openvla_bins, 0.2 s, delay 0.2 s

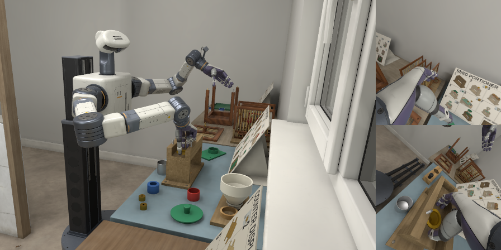R -21 99 1266, 0 96 27, 28 -26 93, 64, tips 15 7 125, 24 86 125, 6 86 126, -10 39 64, -22 39 57. L 189 -223 1636, 31 87 -39, -87 10 -48, 96, tips 15 12 123, 21 -106 124, 4 -106 125, -13 -107 122, -28 -104 102. Base. Camera 585, 5 -96 -28

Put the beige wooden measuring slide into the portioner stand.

130 100 115 132 144 139 170 128 128 128 128 128 128 128 128 128 128 129 128 128 128 128 128 128 128 128 128 128 255 128 128 128 128 128 128 128 128 128 128 128 128 128 128 128 128 128 128
